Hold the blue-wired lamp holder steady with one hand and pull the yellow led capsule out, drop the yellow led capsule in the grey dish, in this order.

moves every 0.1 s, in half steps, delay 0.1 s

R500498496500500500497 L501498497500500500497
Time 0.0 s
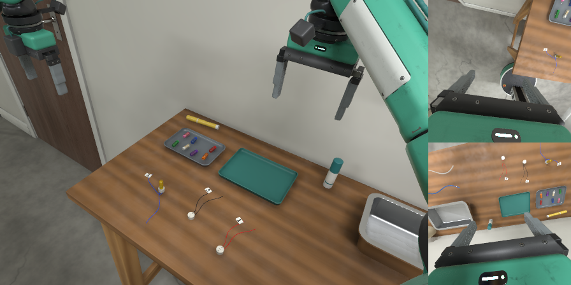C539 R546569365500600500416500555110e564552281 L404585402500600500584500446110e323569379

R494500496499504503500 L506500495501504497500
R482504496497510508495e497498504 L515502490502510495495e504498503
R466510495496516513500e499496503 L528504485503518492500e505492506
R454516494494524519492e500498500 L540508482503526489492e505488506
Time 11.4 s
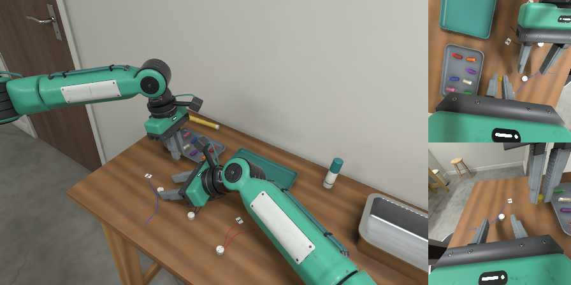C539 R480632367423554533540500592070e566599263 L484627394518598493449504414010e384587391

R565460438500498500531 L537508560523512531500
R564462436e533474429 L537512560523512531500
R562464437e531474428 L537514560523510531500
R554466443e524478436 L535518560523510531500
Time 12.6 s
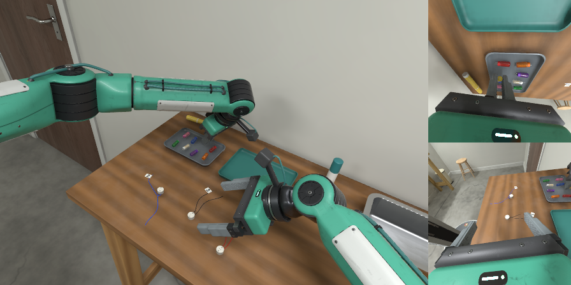C539 R504619344423554533539500592110e576590237 L500636421466588532432500427010e429576378

hold
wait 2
L496500500
R496498500
hold
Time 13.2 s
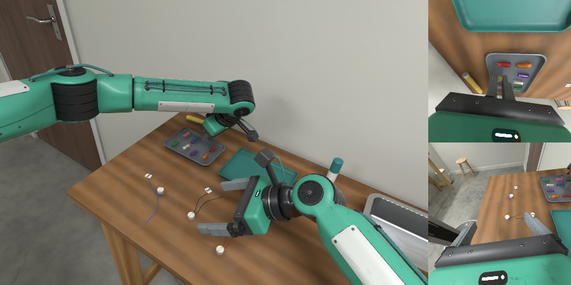C539 R504619344423554533539500592110e576590237 L500637421466588532432500427010e429576378

hold
hold
L495506496
L494514492
L495516494
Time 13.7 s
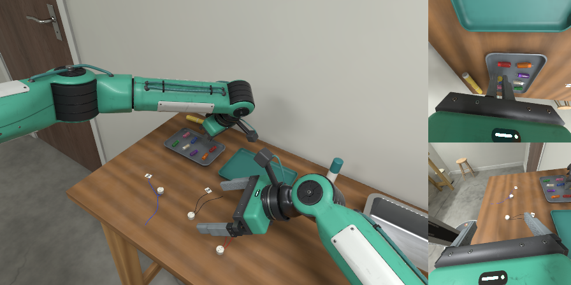C539 R504619344423554533539500592110e576590238 L500638420466588532432500427010e428577379

L496512497
hold
L496504497
hold
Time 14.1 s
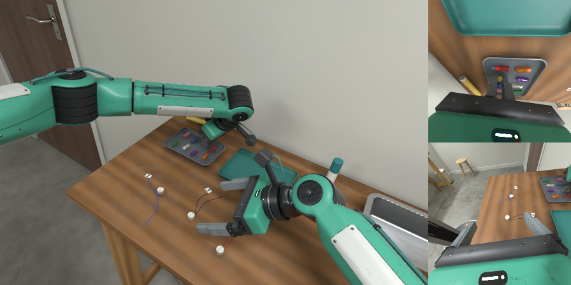C539 R504619344423554533539500592110e576590238 L500640420466588533432500427010e429578378

hold
L497498499500500500500
hold
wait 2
L497498499499500498514
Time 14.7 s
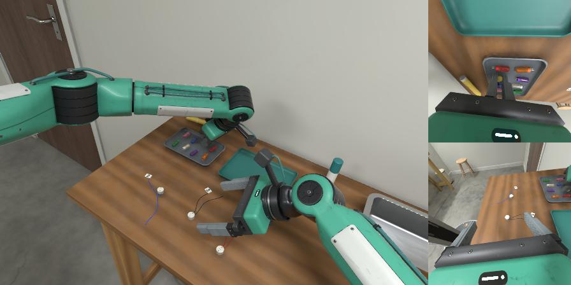C539 R504619344423554533539500592110e576590238 L500639420465588533431500427010e429578378

L497498499500500500508
L497498499500500500500
hold
hold
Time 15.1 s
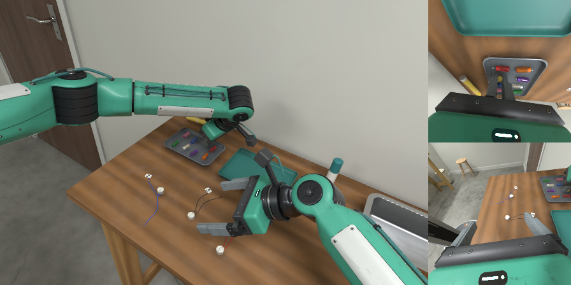C539 R504619344423554533539500592110e576590238 L500639420466588533432500427018e429578378

hold
hold
L495492498
L495482498500500500505
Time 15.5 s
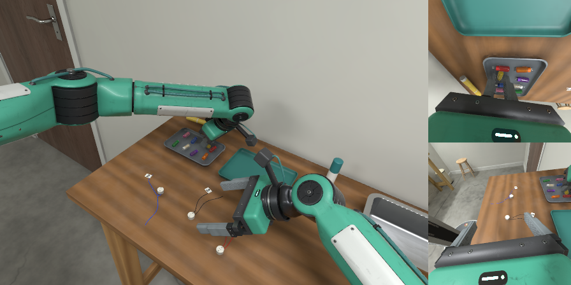C539 R504619344423554533539500592110e576590238 L500639420466588533432500427018e428578378

L496466497
L500450496497500499540
L502432495499500498540
L505420493500500500540
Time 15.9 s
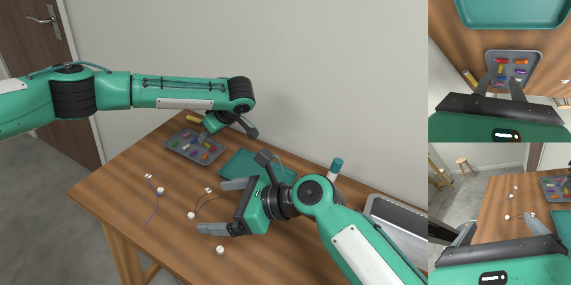C539 R504619344423554533539500592110e576590238 L500630419466588532431500427063e428573380

L504426491500500500540
L506442490500500500540
L502466495
hold
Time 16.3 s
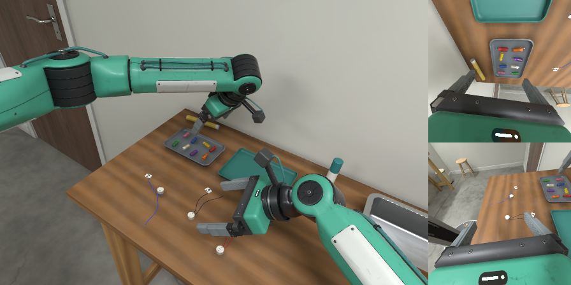C539 R504619344423554533539500592110e576590238 L502618418466588532431500427110e429567380

hold
hold
hold
hold
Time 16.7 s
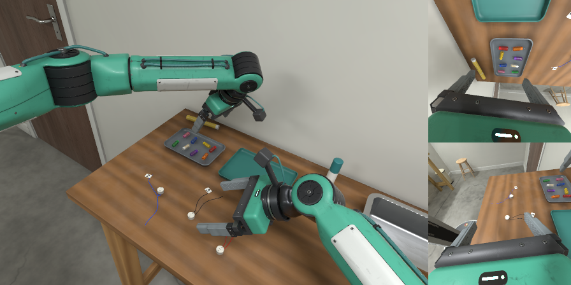C539 R504619344423554533539500592110e576590238 L502618418466588532431500427110e429567380

hold
hold
hold
hold
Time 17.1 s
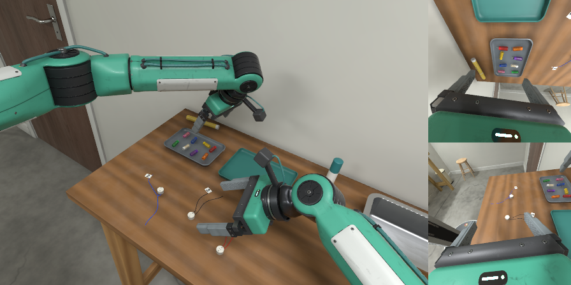C539 R504619344423554533539500592110e576590238 L502618418466588532431500427110e429567380

done
